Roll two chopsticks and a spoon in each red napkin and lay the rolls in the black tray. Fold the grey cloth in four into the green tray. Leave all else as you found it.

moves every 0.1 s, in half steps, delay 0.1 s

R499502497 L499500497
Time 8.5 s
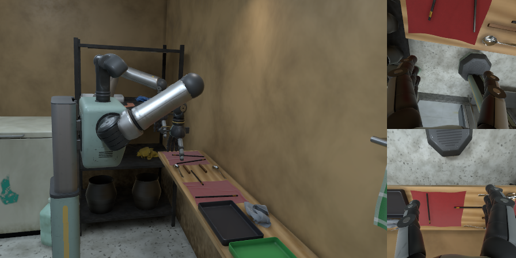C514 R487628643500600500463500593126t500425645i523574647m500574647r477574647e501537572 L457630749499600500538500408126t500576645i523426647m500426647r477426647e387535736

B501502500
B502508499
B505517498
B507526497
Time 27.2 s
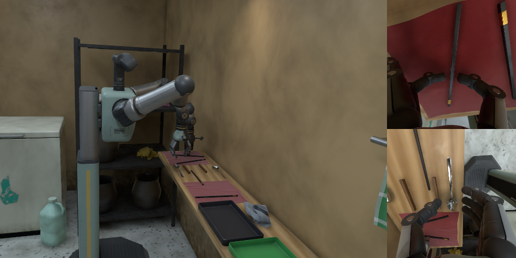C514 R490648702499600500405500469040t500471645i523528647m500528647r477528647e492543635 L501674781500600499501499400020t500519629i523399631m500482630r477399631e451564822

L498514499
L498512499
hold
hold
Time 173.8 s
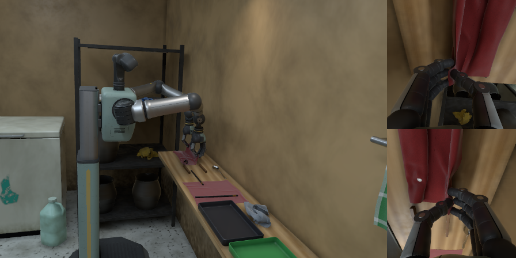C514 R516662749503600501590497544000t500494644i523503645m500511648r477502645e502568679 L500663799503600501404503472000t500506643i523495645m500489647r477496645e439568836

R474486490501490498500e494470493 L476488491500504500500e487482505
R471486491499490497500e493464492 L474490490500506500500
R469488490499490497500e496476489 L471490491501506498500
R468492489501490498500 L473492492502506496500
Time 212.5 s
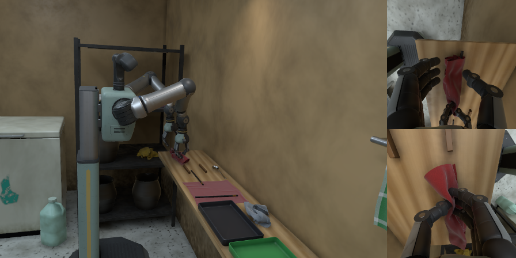C514 R490666751500600500404500473000t500495643i523503645m500512648r477504645e494551689 L471659790514599505595486527043t500531645i523470647m500470646r477470646e425555842

L494518480505500485500i500502500m500501500r500501500
L496516485504500486500t500499500i500501500m500501500
L499516488502500490500
L502516492502500492500t500496500i500502500m500502500r500502500
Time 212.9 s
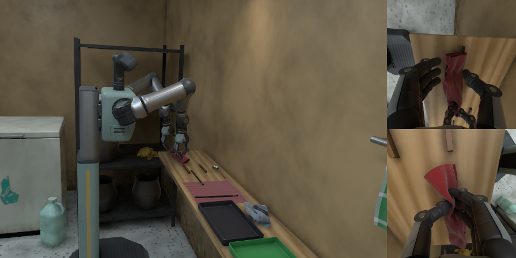C514 R490666751500600500404500473000t500495643i523503645m500512648r477504645e494551689 L471663787523597508593475526040t500529645i523472647m500471646r477471646e429557840

L503514495501500494500t500499500i500501500m500501500r500501500
L502516496503500495500t500499500
L504514497503500495500t500501500m500501500r500501500
L504514497e505516503
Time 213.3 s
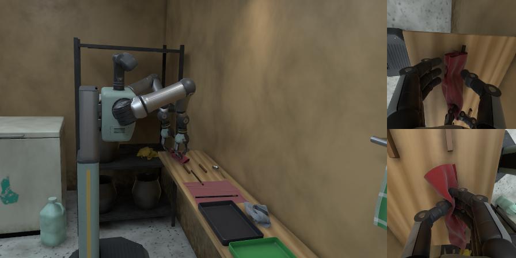C514 R490666751500600500404500473000t500495643i523503645m500512648r477504645e494551689 L472666787528596509592471526038t500528645i523473647m500472646r477472646e431559839

L501512498502500496500e505522504
L501510498e501520507
L501506498e500514504
Le498504504
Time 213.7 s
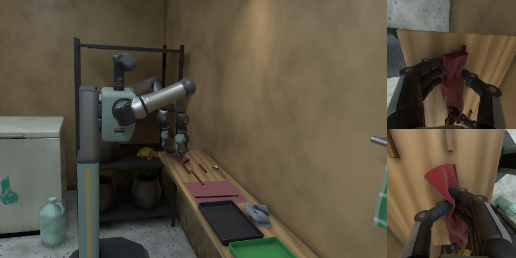C514 R490666751500600500404500473000t500495643i523503645m500512648r477504645e493551689 L473668786529595509592469526037t500528645i523473647m500473646r477473646e432563840

hold
hold
L501498498t500499500i500502500m500502500r500502500
L501496498t500497500m500501500r500501500
L501496498t500499500i500501500
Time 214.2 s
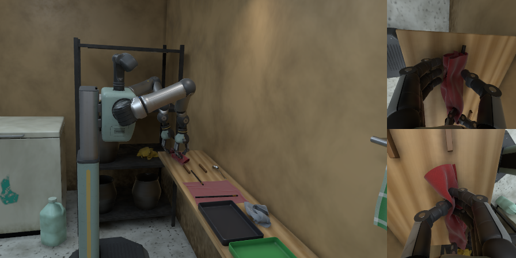C514 R490666751500600500404500473000t500495643i523503645m500512648r477504645e493551689 L473668787529595510592469526037t500528645i523473647m500473646r477473646e432563840

L500498500t500497500i500504500m500503500r500503500
L502500501t500496500i500505500m500504500r500504500
L503500499i500505500m500504500
L503502499t500496500i500505500m500504500r500504500
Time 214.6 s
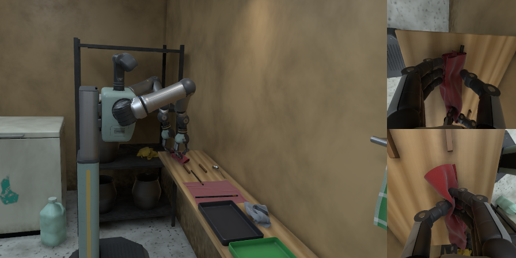C514 R490666751500600500404500473000t500495643i523503645m500512648r477504645e493551689 L473667787529595510592469526031t500525645i523477647m500476646r477476646e432563840

L503502499t500496500i500505500m500504500r500504500
Lt500496500i500505500m500504500r500504500
L501502498t500496500i500505500m500504500r500504500
L503502499t500496500m500504500r500504500
